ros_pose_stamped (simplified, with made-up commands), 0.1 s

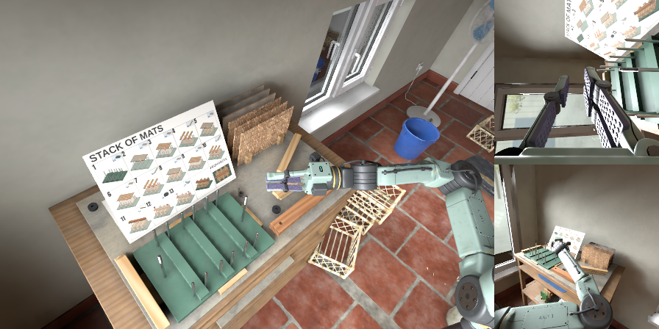R 810 139 266, 73 68 -11, -4 -11 -99, 22. Base. Camera 598 600 891, 36 -55 -76, -76 -65 11
pose: {position: {x: 0.8101, y: 0.1389, z: 0.2660}, orientation: {x: -0.690, y: 0.278, z: -0.283, w: 0.606}}
gripper: {position: 0.0216}
base: {forward: 0.0000, left: 0.0000, turn_left: 0.000}

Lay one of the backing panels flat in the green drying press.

pose: {position: {x: 0.8113, y: 0.1387, z: 0.2650}, orientation: {x: -0.690, y: 0.279, z: -0.282, w: 0.606}}
base: {forward: 0.0405, left: 0.0038, turn_left: -0.049}
